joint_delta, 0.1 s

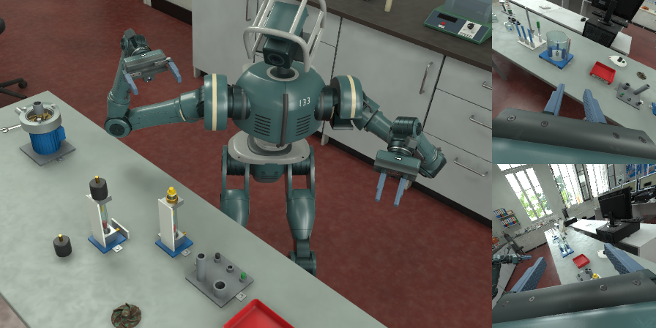R joints -12 69 97 129 -67 82 21, 253 -373 449, 92 37 -8, 36 -93 -11, 110. L joints 56 49 -21 121 -118 83 22, 521 220 270, 77 -36 -53, -42 -91 -1, 36. Torso joints 291. Base. Camera 1492 -251 1151, -78 8 -62, 7 100 5

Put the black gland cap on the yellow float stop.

R500499500500500500499500 L501499499500499501500500 B500499522
